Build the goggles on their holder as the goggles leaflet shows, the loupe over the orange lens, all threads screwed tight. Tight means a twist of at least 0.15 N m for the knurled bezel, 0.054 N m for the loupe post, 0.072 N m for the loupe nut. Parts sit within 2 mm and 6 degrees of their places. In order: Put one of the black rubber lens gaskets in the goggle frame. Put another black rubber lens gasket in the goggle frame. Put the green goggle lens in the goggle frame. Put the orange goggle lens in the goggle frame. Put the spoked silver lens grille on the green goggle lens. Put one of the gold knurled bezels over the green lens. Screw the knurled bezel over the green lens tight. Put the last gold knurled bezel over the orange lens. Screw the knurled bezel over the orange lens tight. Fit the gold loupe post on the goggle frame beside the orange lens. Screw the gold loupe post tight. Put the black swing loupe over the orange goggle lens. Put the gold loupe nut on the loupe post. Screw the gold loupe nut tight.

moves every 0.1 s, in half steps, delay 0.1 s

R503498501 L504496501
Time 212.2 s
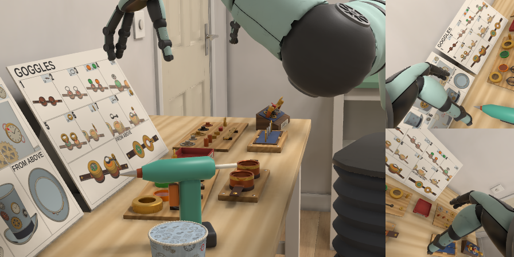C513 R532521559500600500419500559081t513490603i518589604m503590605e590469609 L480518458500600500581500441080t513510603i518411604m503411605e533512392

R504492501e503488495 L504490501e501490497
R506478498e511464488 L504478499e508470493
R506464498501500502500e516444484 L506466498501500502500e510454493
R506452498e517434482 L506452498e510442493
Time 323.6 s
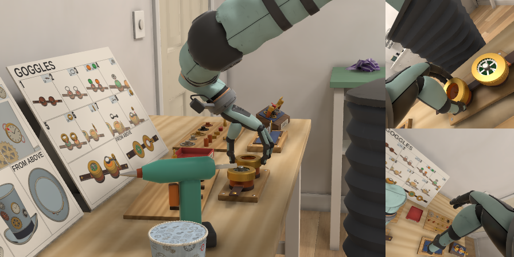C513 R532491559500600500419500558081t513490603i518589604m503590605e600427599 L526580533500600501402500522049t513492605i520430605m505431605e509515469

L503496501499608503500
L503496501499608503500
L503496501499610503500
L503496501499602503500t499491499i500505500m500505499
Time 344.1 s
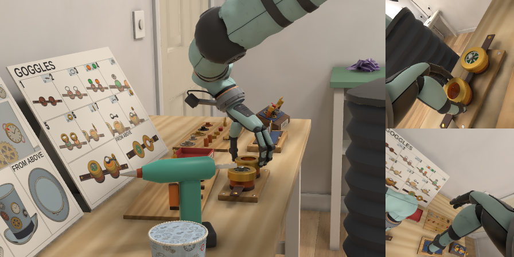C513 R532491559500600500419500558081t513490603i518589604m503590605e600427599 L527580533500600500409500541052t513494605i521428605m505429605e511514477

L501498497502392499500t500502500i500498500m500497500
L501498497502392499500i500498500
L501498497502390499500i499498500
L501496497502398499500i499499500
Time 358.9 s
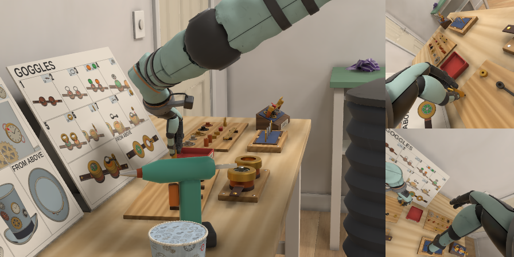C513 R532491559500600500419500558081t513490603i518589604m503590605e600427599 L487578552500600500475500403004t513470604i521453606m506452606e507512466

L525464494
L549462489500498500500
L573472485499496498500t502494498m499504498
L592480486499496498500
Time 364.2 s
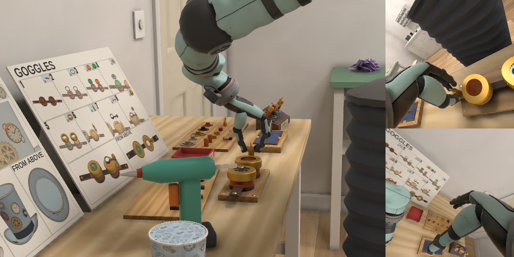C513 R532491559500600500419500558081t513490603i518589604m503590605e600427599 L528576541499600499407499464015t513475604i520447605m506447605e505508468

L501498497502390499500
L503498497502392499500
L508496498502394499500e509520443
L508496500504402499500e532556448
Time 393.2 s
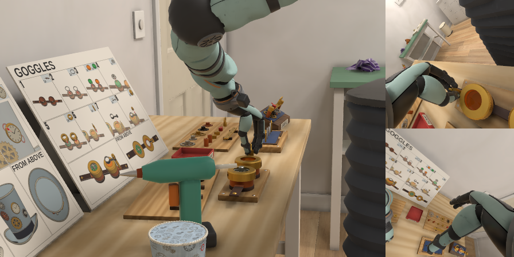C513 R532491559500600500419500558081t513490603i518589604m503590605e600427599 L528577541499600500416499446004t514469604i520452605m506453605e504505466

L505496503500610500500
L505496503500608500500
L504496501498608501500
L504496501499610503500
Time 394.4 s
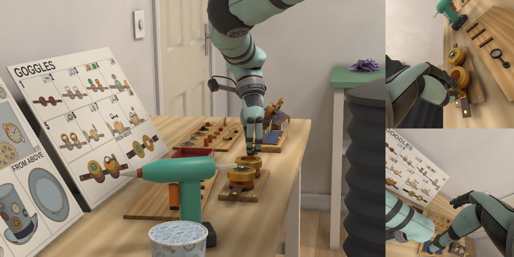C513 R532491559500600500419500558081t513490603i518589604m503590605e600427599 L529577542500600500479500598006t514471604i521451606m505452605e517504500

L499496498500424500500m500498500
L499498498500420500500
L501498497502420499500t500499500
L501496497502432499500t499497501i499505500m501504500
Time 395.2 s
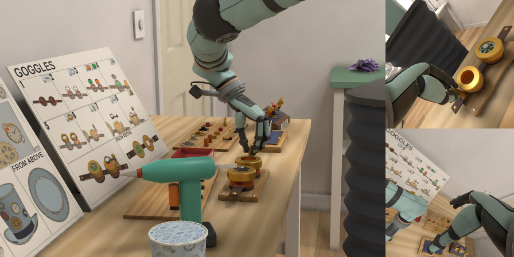C513 R532491559500600500419500558081t513490603i518589604m503590605e600427599 L529577542500600500414500551005t513471605i520453606m506453606e511505490

L502498499500502500500t501488495i499505497m499504497
Lt501491496i499505498m500503498
Lt500493498m500502499
hold
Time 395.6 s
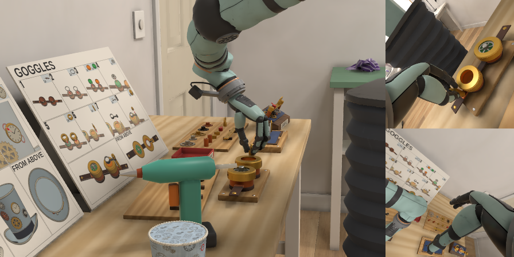C513 R532491559500600500419500558081t513490603i518589604m503590605e600427599 L529577542500600500415500552004t513470604i520452606m505453604e511505490

hold
L502496499500532500500t501492497e510492526
L502498499500564500500
L503498501501574502500t501491497
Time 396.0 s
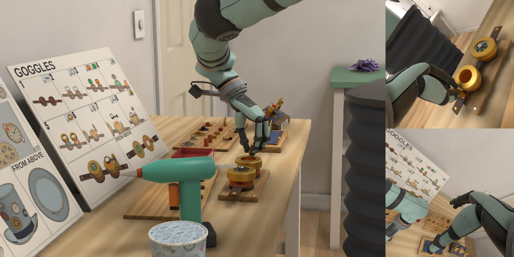C513 R532491559500600500419500558081t513490603i518589604m503590605e600427599 L529577542501600501429500571004t513470604i520452606m505453605e513504495

L504496499501576502500i499506498m500503499
L504498499499576503500t500490497
L502498499499570503500
L502496499500542500500
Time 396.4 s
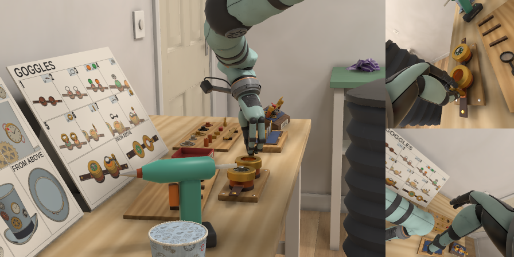C513 R532491559500600500419500558081t513490603i518589604m503590605e600427599 L529577542500600500472500596003t514469604i521452606m505454605e517504499

L502498499500514500500
hold
hold
L501496497500502500500t500493498i498505498
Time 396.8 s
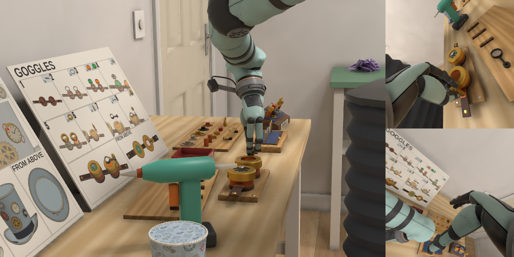C513 R532491559500600500419500558081t513490603i518589604m503590605e600427599 L529577542500600500484500599003t514469604i521452606m505454605e518504501

L501496497500496500500t500498499i499502499m500501499
L499496498500456500500t500501500i500499500m500499500
L499496498500414500500i500499500m500498500
L501496497500394500500t500501500i500498500m500498500
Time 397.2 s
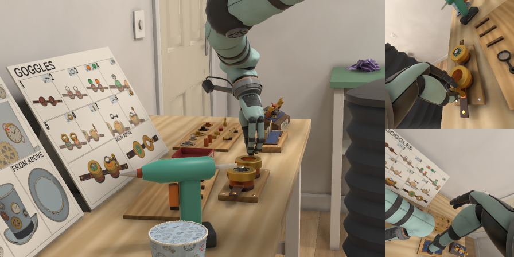C513 R532491559500600500419500558081t513490603i518589604m503590605e600427599 L529577542500600500462500593006t513471604i521451606m505453605e517504500

L501498497502390499500t500502500i500498500m500498500
L499498498502390499500t500503500i500497500m500497500e464504432
L499496496502398499500t500497500i499504500m500502501
L501496497501438497500t500495500i499506500m500504501
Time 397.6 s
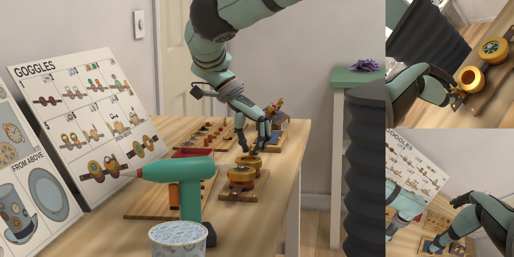C513 R532491559500600500419500558081t513490603i518589604m503590605e600427599 L529577542499600500406499535011t513473604i521448606m505450605e510505489

Li500507499
L502498499500500500500t500498499i500503499m500501499
L502498499500512500500t500494498i499503499m500502498
L502498499500548500500t501490496i498504498m500504497
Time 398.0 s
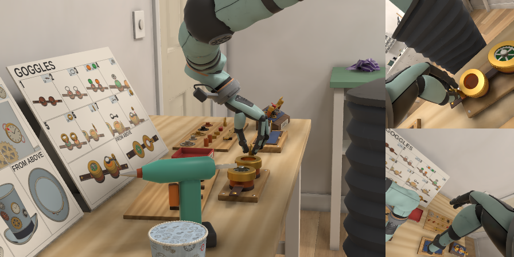C513 R532491559500600500419500558081t513490603i518589604m503590605e600427599 L529577542500600500402500520005t513471605i521453606m505452606e508505482

L502498499500588500500t501488496i499505498m500505498
L504498501501606502500
L504498501501608502500t500490497i499506498
L504498501499608503500e531490553
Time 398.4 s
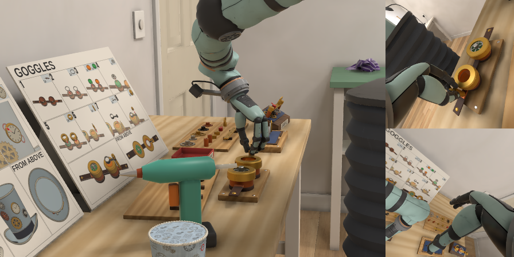C513 R532491559500600500419500558081t513490603i518589604m503590605e600427599 L529577542500600501434499575004t514469604i521452606m505453605e513505493

L504498499499602503500t500493497i499504498m500503498
L502496499499566503500t500497499i500502499m500501499
L500496500501518502500t499500500i500499500m500499500
L501496497500462500500t499502500m500498500
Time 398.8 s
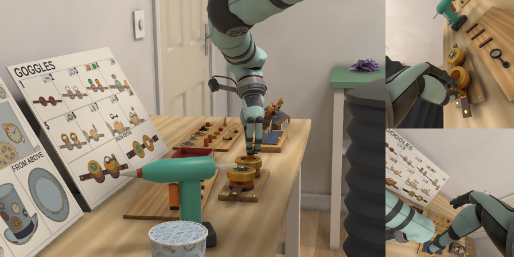C513 R532491559500600500419500558081t513490603i518589604m503590605e600427599 L529577542500600500487500599004t515469604i521451606m505453605e517503501

L501498497500416500500t499502500i499499500m500497500
L499498498500396500500t500502500i500498500m500497500
L499496498502390499500t500502500i500498500
L499498498502392499500t500501500i500498500
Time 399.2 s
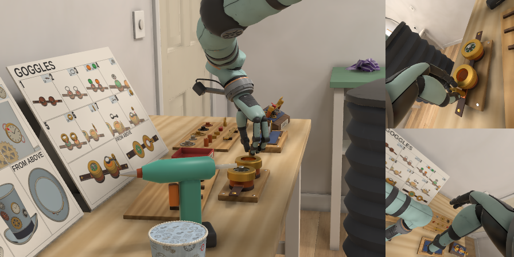C513 R532491559500600500419500558081t513490603i518589604m503590605e600427599 L529577542499600500424499565010t514472604i521449606m505450605e513504493

L499498496501392497500i500498500m500498500
L501496496501392497500t499501500e465506415
L501496497502400499500t499498500i499505499m500502500
L501496497502438499500t499496500i499507499m500504500
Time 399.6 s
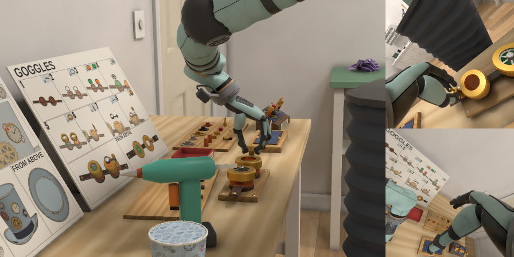C513 R532491559500600500419500558081t513490603i518589604m503590605e600427599 L529577542499600500400499491011t513473604i520448606m505449605e506506476

L502496499501480497500m500504500
Li500501500m500504500
L503498501500510500500m500501500
L502498499500550500500t501493498i499502499m500501499
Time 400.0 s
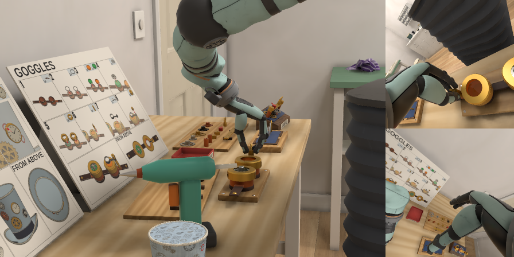C513 R532491559500600500419500558081t513490603i518589604m503590605e600427599 L529577542500600500401500483006t513471605i520452605m505452605e505506473

L504498499500588500500t501490496i499505498m500502498
L504498501501606502500m500503498
L503498501501610502500t499491497i499505498m500503498e538488589
L504498501499610503500i499506498m500503499
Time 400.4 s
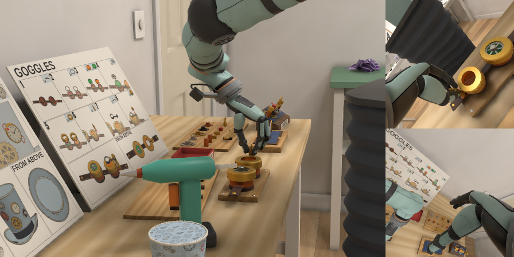C513 R532491559500600500419500558081t513490603i518589604m503590605e600427599 L529577542501600501417500556004t515469604i520451605m505453604e511505491

L504496501499602503500
L502496499499564503500t496493498m500501500
hold
Lt494492497i498508497
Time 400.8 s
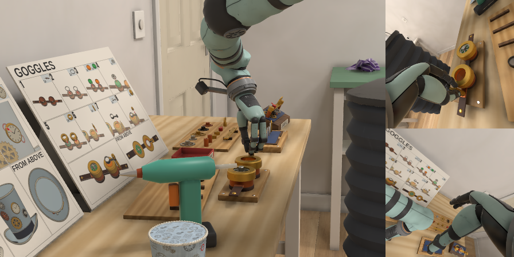C513 R532491559500600500419500558081t513490603i518589604m503590605e600427599 L529577542500600500452500588003t516469604i521451605m505455604e516504498

L501498497500502500500
Lt497492497
hold
Lt498493498i499506498
Lt499498499i500502499
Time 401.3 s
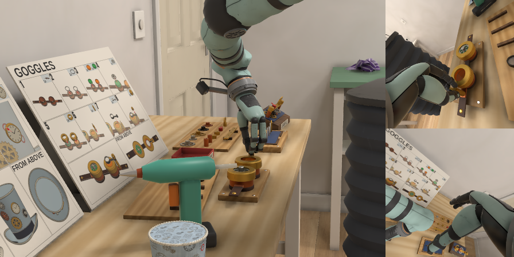C513 R532491559500600500419500558081t513490603i518589604m503590605e600427599 L529577542500600500453500588003t514469604i520451605m505455604e516504499

L501496497500496500500t500501500i500499500
L501496497500456500500t500501500i500499500m500498500
L502496499500414500500t500502500i500498500m500497500
L499496498502396499500t500502500i500498500m500497500
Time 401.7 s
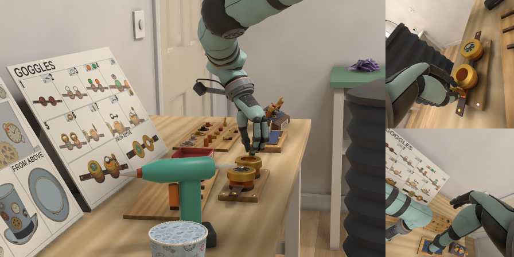C513 R532491559500600500419500558081t513490603i518589604m503590605e600427599 L529577542500600500434500575006t514471604i521449606m505454604e515504497

L499498498502392499500t500503500i500497500m500497500e462506426
L499498498500390500500t500502500i500498500
L499496498501398497500m500497501
L499496498501436497500t499501500m500497501
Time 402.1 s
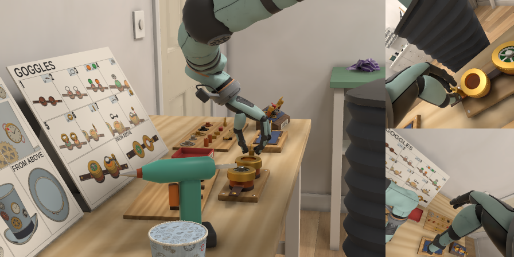C513 R532491559500600500419500558081t513490603i518589604m503590605e600427599 L529577542500600500400499494012t514473604i521446605m505450604e506506477

L500496500i499500500m500497501
L501496502502496499500
L503498501t500498501i500504500m500502501
Lt500496500i500505500m500504500
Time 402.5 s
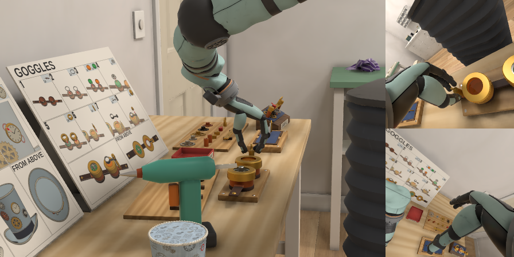C513 R532491559500600500419500558081t513490603i518589604m503590605e600427599 L528577542500600500401500484014t513474604i520446605m505447605e505506474

Lt500495500i500506500m500505500
Lt500494500i500506500m500505500
Lt499500500i500501500m500505500
Lm500505500
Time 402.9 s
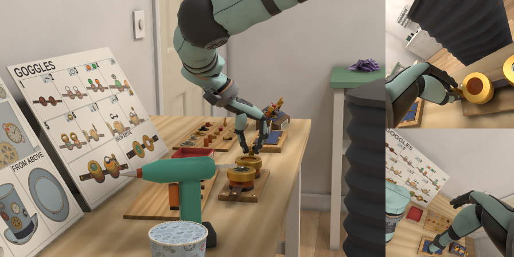C513 R532491559500600500419500558081t513490603i518589604m503590605e600427599 L529577542500600501401500485006t513471605i521451606m505453605e506506474

Lt501494498i499505498m500501499
Lt502488497i498509498m500502498
Lt502485495i498510497m500503497
Lt501488496i498508497m500502498
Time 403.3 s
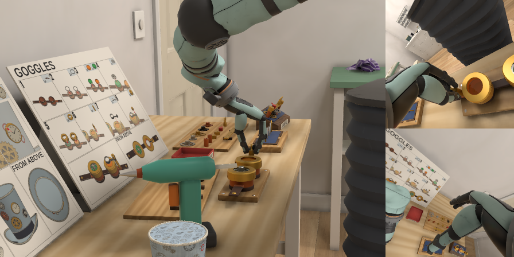C513 R532491559500600500419500558081t513490603i518589604m503590605e600427599 L528577542500600501401500485002t512469605i521451606m505456604e506506474

L502496499500506500500t502487496i498510496m500502499
L504498499500540500500t502488496m500501500
L504498499499574503500
L504498501499588503500t502487495
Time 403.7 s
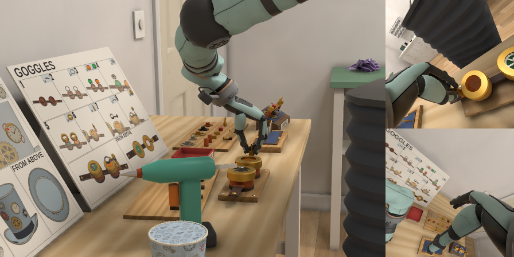C513 R532491559500600500419500558081t513490603i518589604m503590605e600427599 L529577542501600501400500505001t512469605i521451606m505458603e506506477

L504498501500584500500t501489496i498508497e529488573
L504496501500554500500t499497499i499503499
L504496499499514503500t498501500i499500500
L501496497501460502500t497502500i500499500m500497501
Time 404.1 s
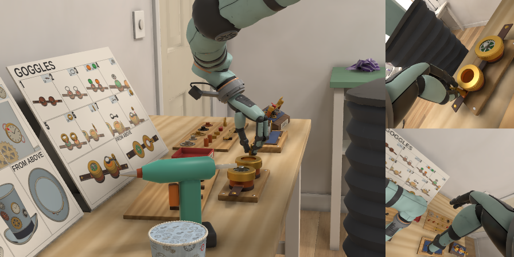C513 R532491559500600500419500558081t513490603i518589604m503590605e600427599 L529577542500600500414500551002t514470605i521450606m505459602e511504490

L499496498500414500500t498502500i500499500m500496501
L499498496500396500500t499502499i500498499m500496500
L499498496502392499500t500505500i500495500m500493501
L499496498502390499500i499497499m500492501e476498409
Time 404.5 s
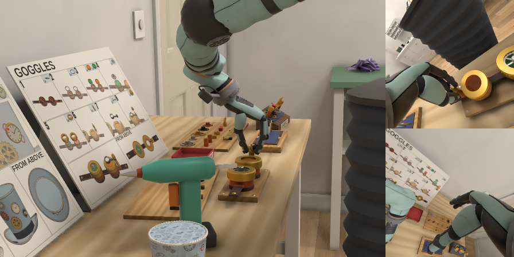C513 R532491559500600500419500558081t513490603i518589604m503590605e600427599 L528577542499600500402499481009t512473604i521447606m505454603e505506473

L501496497502398499500t500502500m500493501
L501496497503436497500m500496501
hold
hold
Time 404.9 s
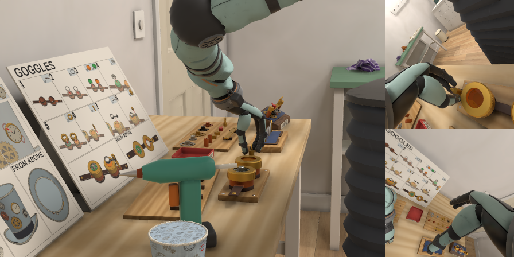C513 R532491559500600500419500558081t513490603i518589604m503590605e600427599 L528577542500600501423500437015t512475604i520446605m505447605e503505462

L503498501500500500500t500497500i500502500m500502500
Lt500495500i500504500m500504500
Li500504500
Lt500496500i500505500m500504500
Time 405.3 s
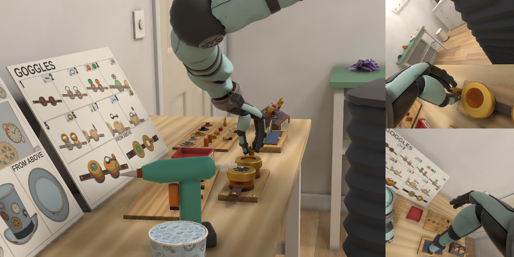C513 R532491559500600500419500558081t513490603i518589604m503590605e600427599 L528577542500600500423501437008t512471604i520449605m505450605e503505462

Lt500501500i500505500m500504500
Li499500500m500504500
Li499499500m500504501
Lm500504501
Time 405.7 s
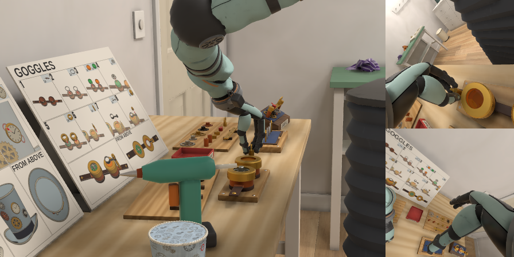C513 R532491559500600500419500558081t513490603i518589604m503590605e600427599 L528577542500600501423501437007t512472605i520450606m505455605e503505462

L502496499t501495499i500504499m500501499
Lt501490497i499507498m500502497
L502496499500506500500t501491498
L502498499501538502500t501491497i499506498
L503498501499572503500t501490497i499507498m500502500
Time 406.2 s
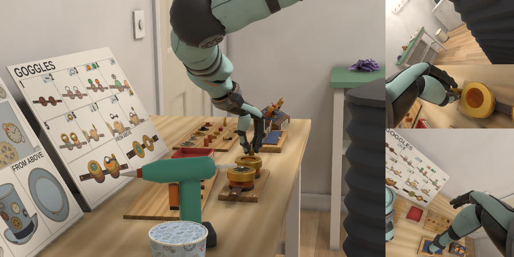C513 R532491559500600500419500558081t513490603i518589604m503590605e600427599 L528577542500600501421501438003t512470604i520451606m505457604e503505463

L505498503498588501500t501489496i499509497m500502499
L504498501500586500500t501491497i499507497
L504498501500554500500t500497499i499502499m500499500
L504496499498514501500t499501500i499499500m500498501
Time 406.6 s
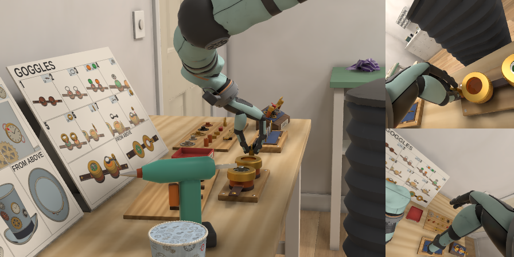C513 R532491559500600500419500558081t513490603i518589604m503590605e600427599 L528577542501600501400501498001t514469604i521451606m505459603e507506478

L503496497499460503500t498502500i499499500m500496501e489494472
L501498497501420502500t498502500i500498500m500496501
L501496497502440499500t499502500i500498500m500496501
Lt500505500i500495500m500492501
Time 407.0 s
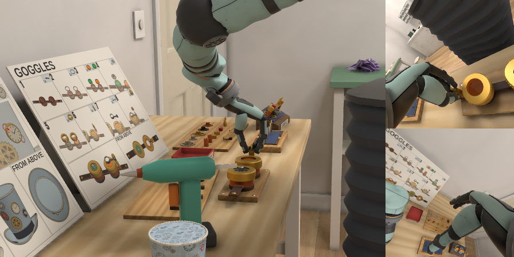C513 R532491559500600500419500558081t513490603i518589604m503590605e600427599 L528577542499600500406500466007t513472604i520449606m505455604e504506469

L502498499500496500500i500497500m500491501
Lt500503500
hold
hold
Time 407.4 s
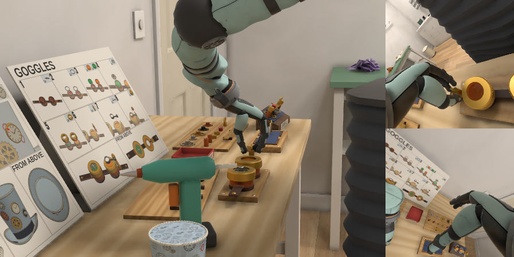C513 R532491559500600500419500558081t513490603i518589604m503590605e600427599 L528577542500600501407500462017t513476604i520445606m505446605e504506468

hold
hold
hold
L502498499
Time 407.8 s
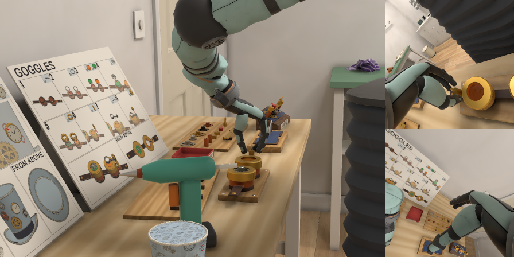C513 R532491559500600500419500558081t513490603i518589604m503590605e600427599 L528577542500600501407500462018t513476604i520445606m505446605e504506468

hold
hold
L501498497500468500500i500502499m500499500
L501498497500438500500t500496499i500504499m500501500
L501496497500428500500t500499500i500501500e487484460
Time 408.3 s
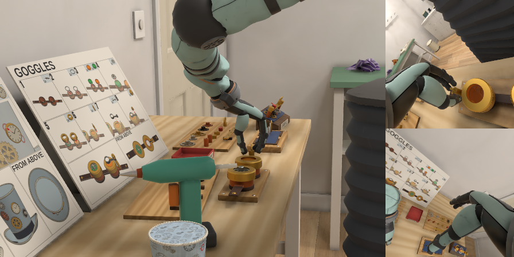C513 R532491559500600500419500558081t513490603i518589604m503590605e600427599 L528577542500600500415500447017t513476604i520446605m505445605e504506466

L501496497500426500500t500497500i500501500
L503496497502426499500t501493498i499503499m500503499
L504496499502432499500t501489497i499505498m500505498
L504496501502458499500t500503501i500498501m500499501
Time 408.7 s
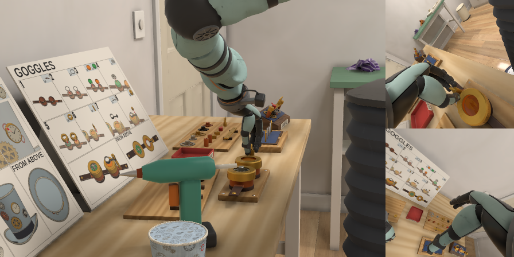C513 R532491559500600500419500558081t513490603i518589604m503590605e600427599 L528577541500600500461500408007t513469603i519450604m505449604e502503456

hold
Lt500506502
Lt500500501i500503500m500502500
Lt500495500i500506500m500505500
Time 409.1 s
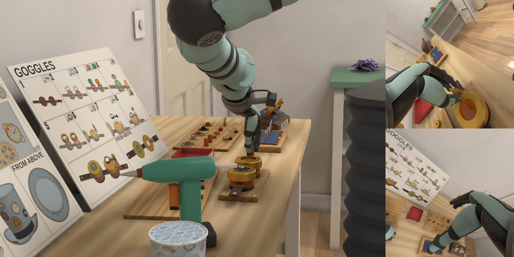C513 R532491559500600500419500558081t513490603i518589604m503590605e600427599 L528577541500600500467500406015t513475605i520447606m505447605e502504455

Lt500493500i500507500m500505500
Lt500493500i500507500m500505500
Lt500499500i500502499m500505500
Lm500505500
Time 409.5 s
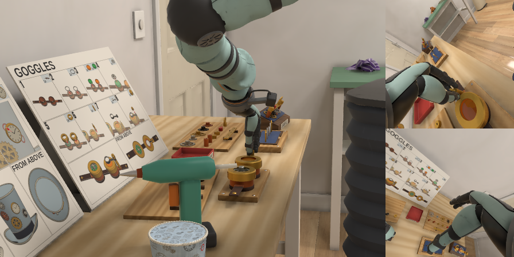C513 R532491559500600500419500558081t513490603i518589604m503590605e600427599 L528577541500600500467500406005t512470606i521452607m505452606e502504455

Lt501493498i499506498m500501499
Lt501486496i498509498m500503498
Lt501483495i498510498m500504497
Li498509497
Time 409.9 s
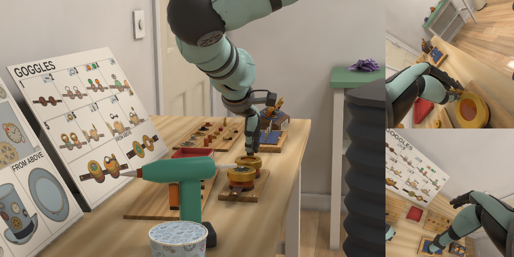C513 R532491559500600500419500558081t513490603i518589604m503590605e600427599 L528577541500600500467500406003t512470605i521453606m505454605e502504455

Lt502485495
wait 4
L503498501
hold
hold
Lt502485494i497510496m499505497
hold
hold
L503498501498540501500t503484494m500504498e492476528
